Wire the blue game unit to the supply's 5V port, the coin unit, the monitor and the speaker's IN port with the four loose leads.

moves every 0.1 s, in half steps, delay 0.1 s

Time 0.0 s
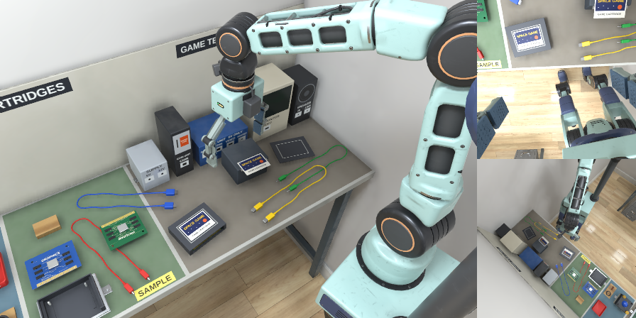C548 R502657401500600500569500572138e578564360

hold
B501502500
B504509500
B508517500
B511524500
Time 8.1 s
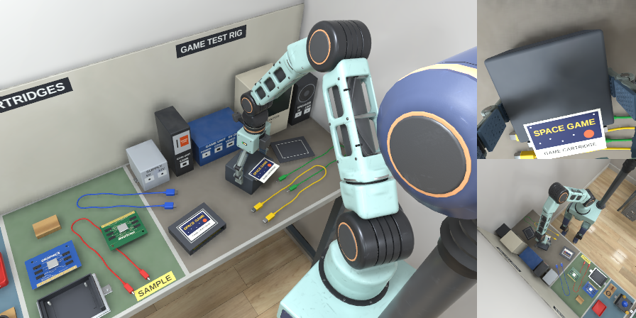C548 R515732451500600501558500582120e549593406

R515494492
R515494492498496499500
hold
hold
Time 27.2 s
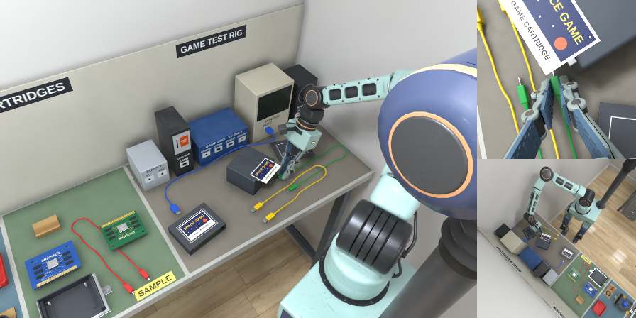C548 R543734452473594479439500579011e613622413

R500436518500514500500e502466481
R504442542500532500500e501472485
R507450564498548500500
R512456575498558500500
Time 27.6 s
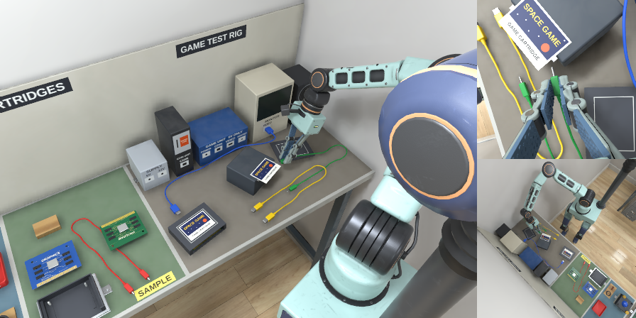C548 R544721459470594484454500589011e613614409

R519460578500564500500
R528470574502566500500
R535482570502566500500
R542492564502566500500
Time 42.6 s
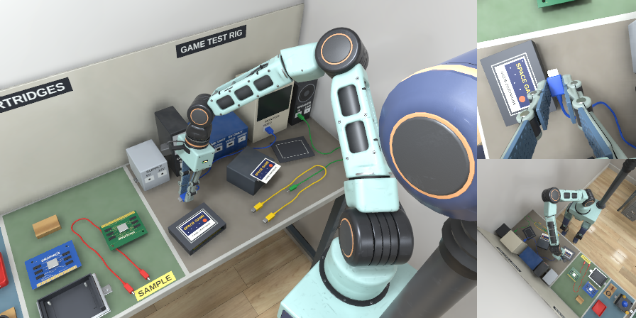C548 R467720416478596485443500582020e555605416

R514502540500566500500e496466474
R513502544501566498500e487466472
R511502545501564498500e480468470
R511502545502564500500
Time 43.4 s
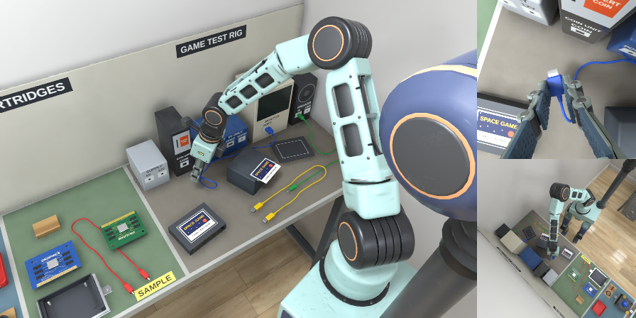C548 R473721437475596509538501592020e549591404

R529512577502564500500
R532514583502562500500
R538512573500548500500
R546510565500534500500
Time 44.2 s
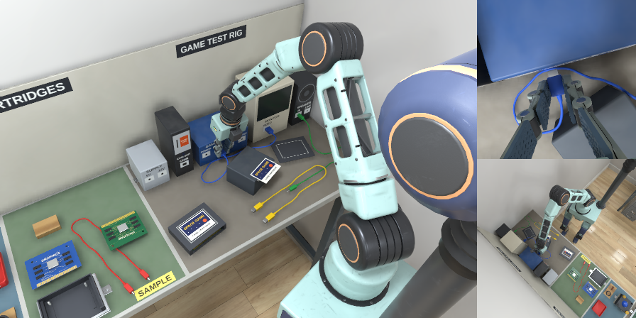C548 R493725465485596522583500555020e545594405

R546508528
R527510518
R513508509
hold
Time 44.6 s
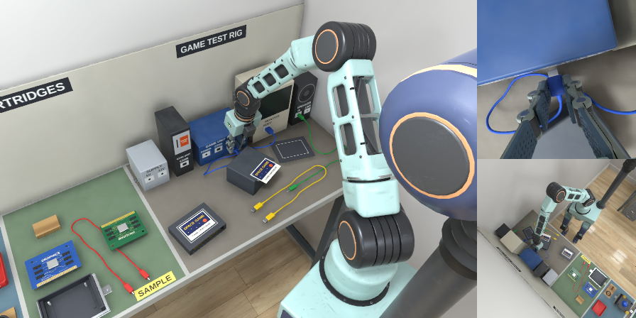C548 R501726471485596522583500555020e552596409

hold
hold
hold
R499502502500500502500
hold
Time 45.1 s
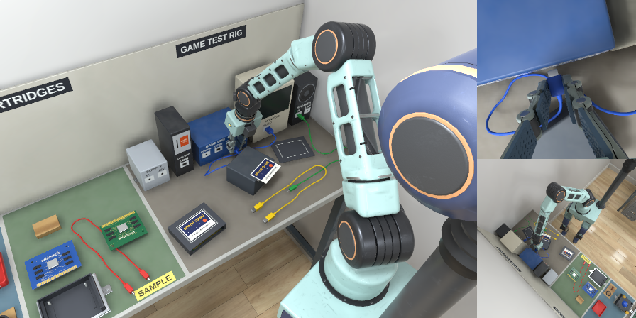C548 R501727471485596522583500555020e552596409

hold
hold
R499500504
R496500511
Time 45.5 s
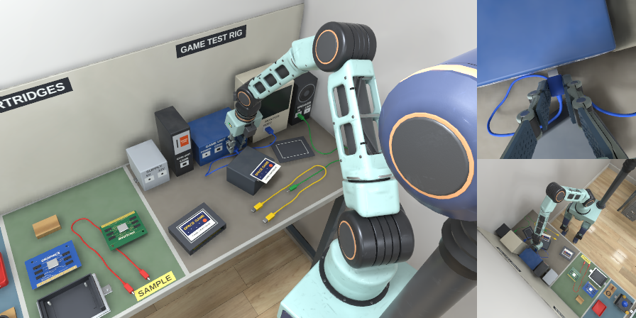C548 R501727472484596522583501555020e553596409

R492500516
R487496522502500501500e505512511
R483496525e502512510
R480496529505500505500
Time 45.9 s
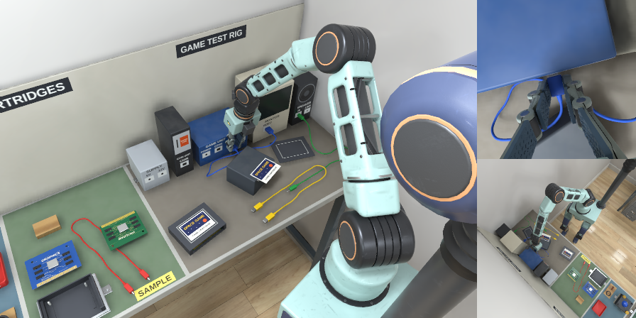C548 R500727473485597521583501555020e553598411

R480498529
R487496522
R490496517505500503500
R494498510
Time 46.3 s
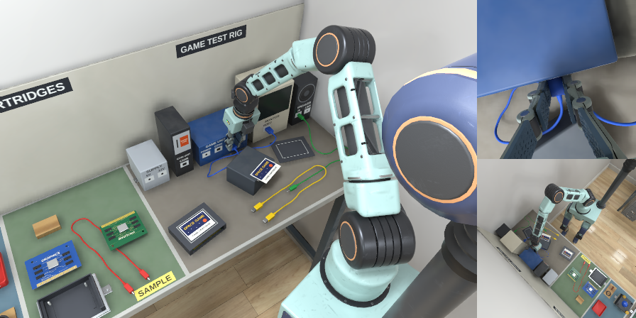C548 R500727474485597521583501555020e553599412

R499498502502500501500
R501498498
R503498495
hold
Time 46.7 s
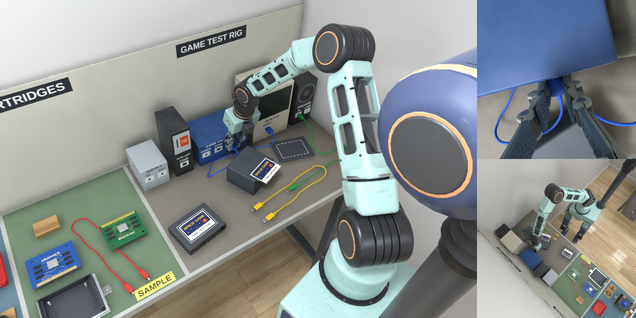C548 R500727474484596522583501555020e553598411

hold
R500500498
R498500500500500500513
hold
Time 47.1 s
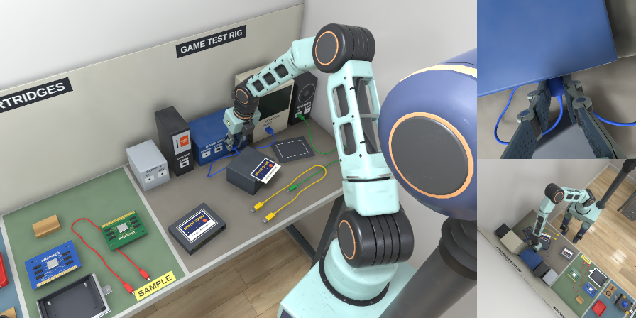C548 R500727474484596522583501555020e553598411

hold
hold
hold
hold
R506474492
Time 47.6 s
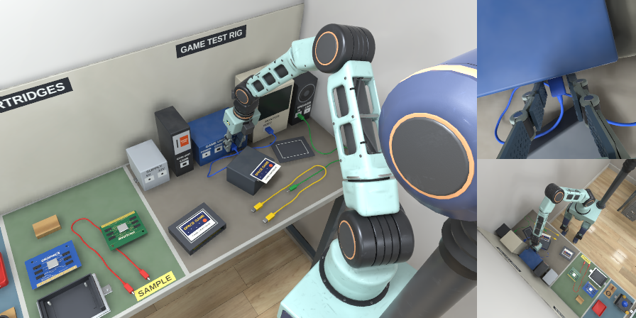C548 R500727474484596522583501555033e553598411

R512446481500498500500
R514430464500490498500
R514436445499478496496
R510456428501458496500
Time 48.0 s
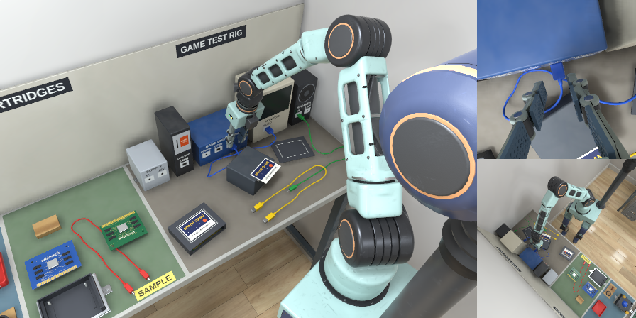C548 R502715468484596522580500560033e557591405

R508472412501442494495
R509484409501436494500
R513490415501436494500
R522496427501436496500e556490487
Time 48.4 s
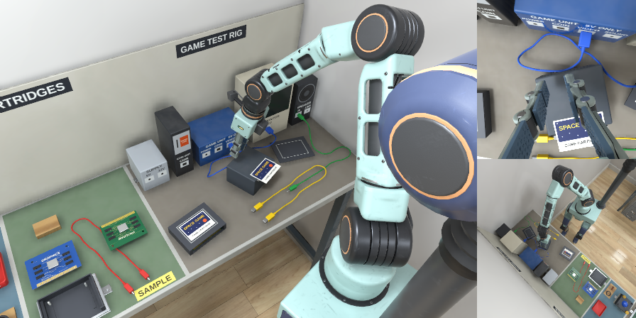C548 R504709449480597516548496588027e566582396

R531502439501434496500e565500495
R541508447501432498500e568506500
R544510452501434498500e569512504
R547510456504434499500
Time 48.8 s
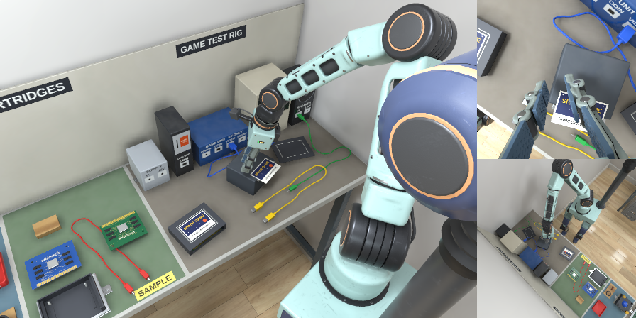C548 R512710436477597507499492600027e578581394

R547512456502436500500
R547512456502436500500
R546516458502436500500
R533536465502448500500
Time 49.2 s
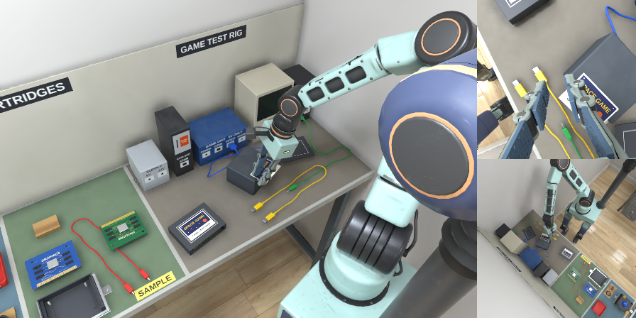C548 R522712426476597499452489587027e593584393

R517556475502462500500
R504560489502480500500
R497550497500494500500
R496526501
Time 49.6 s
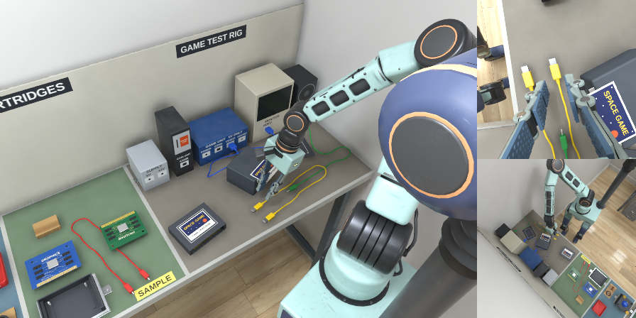C548 R525723422477597495433488573026e597591399

R498508500
R500500500
hold
hold
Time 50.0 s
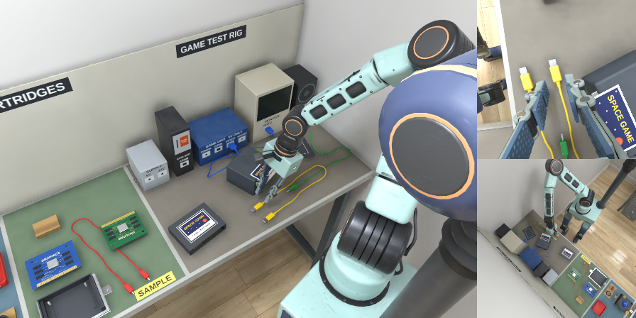C548 R525726422477597495433488573027e596593402

hold
R492518500494500493500
R483534498489500488500
R481542498487500489500e470542548
R489538498492498492500
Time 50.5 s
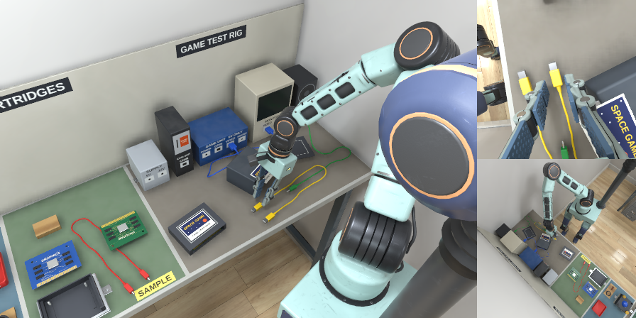C548 R522731422482598489432496573027e592596407

R493534498
R496528499500500498500
R498516499
R500504500
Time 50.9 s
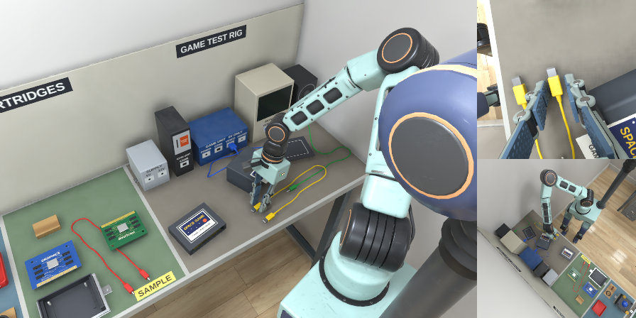C548 R521738421485598486432500573026e587603413

hold
hold
hold
R500500500500500500474
hold
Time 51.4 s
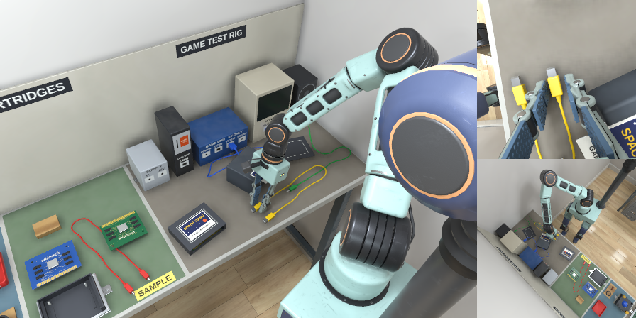C548 R521738421485598486432500573027e587603414

hold
hold
hold
hold
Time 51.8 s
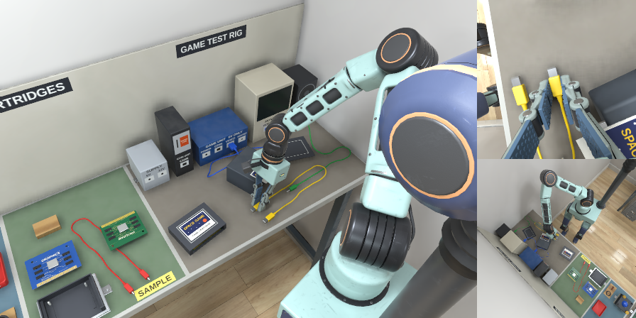C548 R521738421485598486432500573015e587603414

hold
hold
R497476497
R489454490500504500500
R464454470500516500500
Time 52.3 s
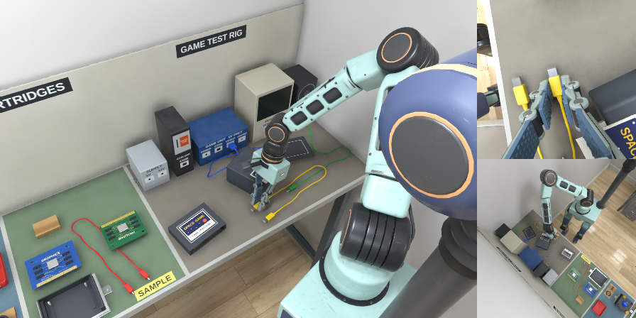C548 R521736421485598486432500573015e587601412

R438468455500530500500
R431478471500546500500
R436484497500560500500
R444488515499564502500
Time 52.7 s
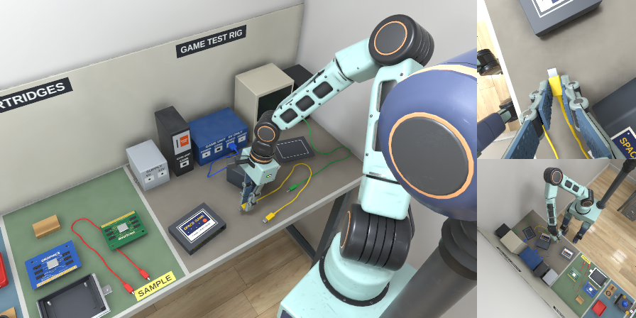C548 R509728414483598490450500586015e577592407

R448490523500566502500
R450490531500566500500
R451488536502566500500
R452488542502566501500
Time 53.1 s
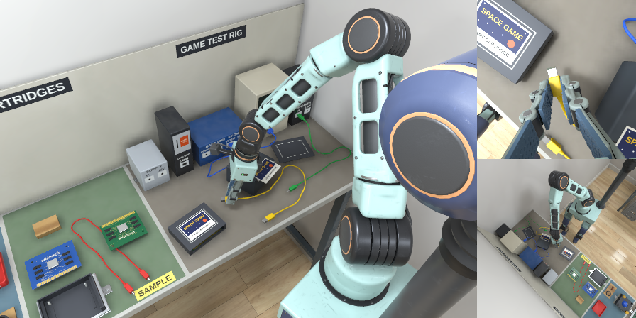C548 R498726419479598499498501600015e562587402

R452488548502566501500e442494479
R454488556500566500500
R456490564500566500500
R455492581502562500500
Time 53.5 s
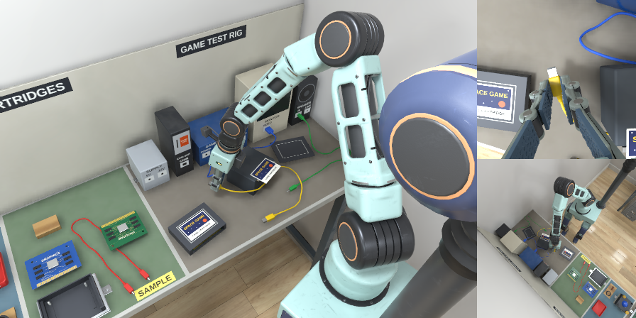C548 R487723430481598509547501589015e549585398

R457494597502558501500
R478498596500546502500
R500500586502532501500
R530500567502516501500
